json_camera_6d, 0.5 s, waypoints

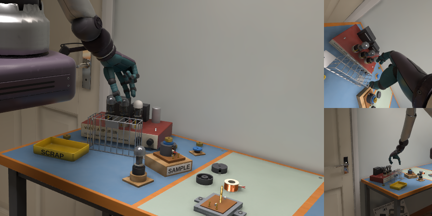R -106 -34 1313, 31 94 11, 30 -21 93, 68, tips 15 5 124, 24 88 126, 7 88 125, -10 40 66, -21 39 60. Camera 473, 7 -96 -26
{"arm": {"position": [-0.106, -0.034, 1.313], "rotation": [-0.900, 0.257, 0.353, 0.303, -0.214, 0.929], "gripper": 0.068, "thumb": [0.015, 0.005, 0.124], "index": [0.024, 0.088, 0.126], "middle": [0.007, 0.088, 0.125], "ring": [-0.010, 0.040, 0.066], "little": [-0.021, 0.039, 0.060]}}

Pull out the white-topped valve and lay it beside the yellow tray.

{"arm": {"position": [-0.074, -0.046, 1.370], "rotation": [-0.693, 0.613, 0.379, 0.304, -0.229, 0.925], "gripper": 0.069, "thumb": [0.015, 0.005, 0.124], "index": [0.024, 0.088, 0.126], "middle": [0.007, 0.089, 0.125], "ring": [-0.010, 0.040, 0.066], "little": [-0.021, 0.039, 0.060]}}
